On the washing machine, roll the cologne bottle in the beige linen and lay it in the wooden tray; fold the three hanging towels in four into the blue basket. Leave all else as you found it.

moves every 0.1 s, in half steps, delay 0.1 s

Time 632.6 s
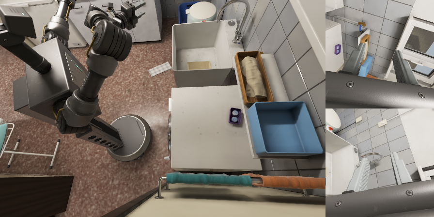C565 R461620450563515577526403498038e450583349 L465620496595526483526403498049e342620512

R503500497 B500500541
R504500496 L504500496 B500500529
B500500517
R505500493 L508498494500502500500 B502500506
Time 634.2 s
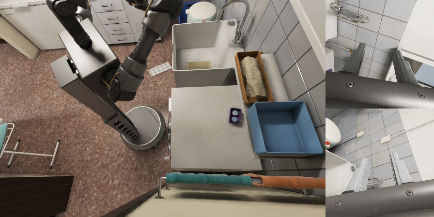C565 R494621493553515583526403501038e493583391 L494621538596526493526403501049e363620539

B515500500
B505500499
B500500493
R493496495500502500500 B499500486
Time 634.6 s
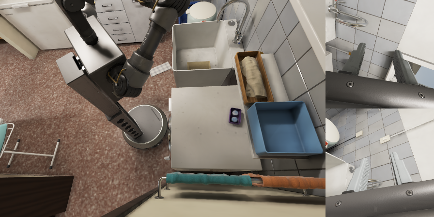C565 R499620495554515583526403500038e499583396 L498621541596526493526403500049e370620544

R503500500 B499500478
B500500471
R510502499 L507502499 B501500464
L504500496 B500500458
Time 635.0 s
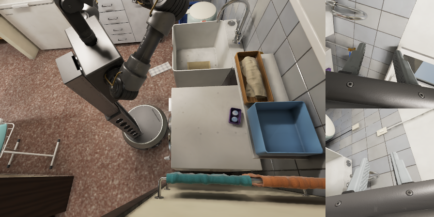C565 R505620488560515579526403499038e499583390 L507621534596526486526403499049e378620544

B500500453
R497498494 B500500447
L500498497 B500500442
B500500437
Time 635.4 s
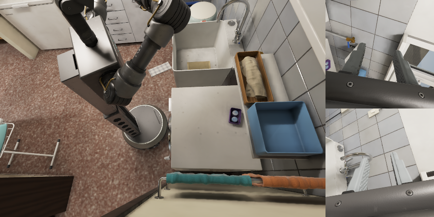C565 R519620470570515570525403495038e499583376 L527620515593526473525403495049e400620545

B500500431
R502500497 B500500427
L500498496 B500500423
B500500420
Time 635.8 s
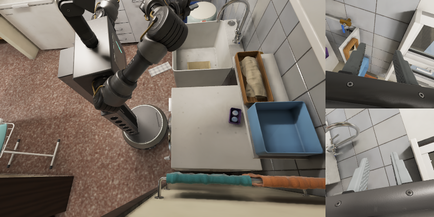C565 R533620443583515554524403490038e494583355 L551621486585526455524403490049e431620540

B500500417
B500500415
B500500413
B500500412
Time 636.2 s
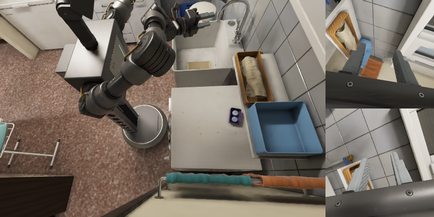C565 R543620408593515532521403484038e484583332 L570621444572526435521403484049e467620527

B500500412
L496498497 B500500411
B500500412
B500500414
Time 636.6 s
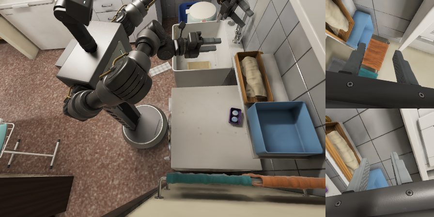C565 R543620368599515507516403480038e467583310 L579621397553526419516403480049e500620503

B500500416
B500500417
B500500421
B500500425
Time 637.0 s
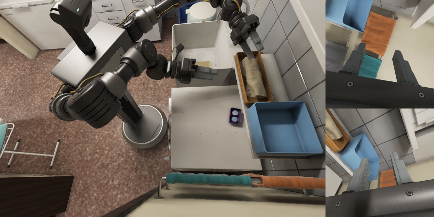C565 R534620333597515483511403476038e446583294 L576621351532526409511403476049e525620473

B500500428
B500500433
B500500437
B500500442
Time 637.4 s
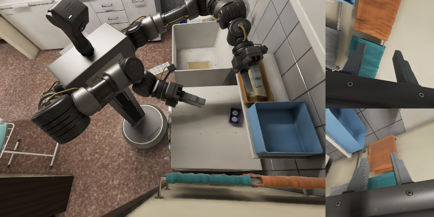C565 R520620305592515464506403475038e425583285 L565621315513526404506403475049e541620444

L499500503 B500500447
L501500502 B500500454
B500500460
R501500504 L502498503 B500500467
